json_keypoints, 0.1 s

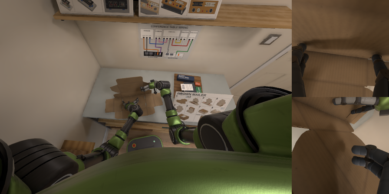R 583 -66 150, 26 84 -48, -71 50 49, 37, tips 0 -26 128, 12 28 131, -12 28 131. L 531 63 19, 75 -7 -65, 4 100 -5, 126, tips 0 76 145, 12 -75 146, -12 -74 147. Base. Camera 93 -12 892, 46 -8 -88, -18 -98 0
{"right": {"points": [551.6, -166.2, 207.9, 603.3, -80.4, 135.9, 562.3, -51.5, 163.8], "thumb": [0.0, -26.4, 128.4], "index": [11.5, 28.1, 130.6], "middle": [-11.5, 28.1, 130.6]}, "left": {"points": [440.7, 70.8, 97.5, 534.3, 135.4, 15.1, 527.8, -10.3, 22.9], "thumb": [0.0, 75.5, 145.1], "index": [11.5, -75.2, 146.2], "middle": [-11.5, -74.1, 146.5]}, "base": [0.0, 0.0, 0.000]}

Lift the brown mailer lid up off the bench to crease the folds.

{"right": {"points": [505.5, -168.1, 199.1, 552.9, -77.1, 130.8, 508.3, -53.6, 153.8], "thumb": [0.0, -25.0, 128.5], "index": [11.5, 28.3, 130.5], "middle": [-11.5, 28.3, 130.5]}, "left": {"points": [440.0, 71.0, 85.1, 531.5, 131.7, 0.8, 525.9, -6.1, 8.6], "thumb": [0.0, 68.6, 148.0], "index": [11.5, -75.1, 146.4]}, "base": [0.0, -0.1, 0.000]}
